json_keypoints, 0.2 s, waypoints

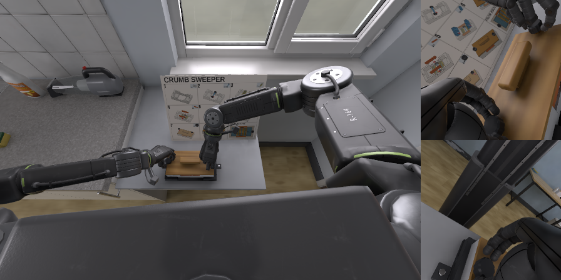R 322 -31 78, 0 0 -100, -95 32 0, 28, tips 13 19 105, 20 60 105, 5 60 105, -8 34 55, -18 33 50. L 338 150 74, -2 1 -100, -79 62 2, 28, tips 13 -19 105, 20 -59 106, 6 -60 106, -8 -34 55, -18 -33 50. Base. Head -5 62. Camera 118 -4 651, 47 -4 -88, -9 -100 0
{"right": {"points": [321.9, -30.7, 197.7, 345.2, -38.4, 77.8, 299.3, -22.7, 77.7], "thumb": [12.6, 18.7, 104.5], "index": [19.5, 59.6, 105.2], "middle": [5.1, 59.9, 104.9], "ring": [-8.0, 34.3, 54.8], "little": [-18.0, 32.7, 49.7]}, "left": {"points": [340.4, 148.8, 194.4, 319.2, 165.1, 75.0, 356.7, 135.6, 73.9], "thumb": [12.9, -19.1, 104.9], "index": [20.3, -59.0, 105.6], "middle": [5.7, -59.8, 105.6], "ring": [-8.4, -34.5, 54.8], "little": [-18.1, -32.8, 49.8]}, "base": [0.0, 0.0, 0.000], "head": [-0.087, 1.080]}

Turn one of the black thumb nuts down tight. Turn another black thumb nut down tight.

{"right": {"points": [323.0, -30.7, 198.3, 347.0, -28.2, 78.3, 299.2, -32.9, 78.2], "thumb": [12.5, 18.9, 104.5], "index": [19.5, 59.7, 105.2], "ring": [-8.0, 34.6, 55.3], "little": [-17.9, 32.6, 49.0]}, "left": {"points": [340.1, 149.5, 196.8, 316.5, 153.5, 76.8, 363.8, 146.7, 76.8], "thumb": [12.8, -18.4, 104.8], "index": [20.3, -58.5, 105.6], "middle": [5.7, -59.3, 105.6], "ring": [-8.4, -33.5, 55.8], "little": [-17.9, -32.8, 49.9]}}
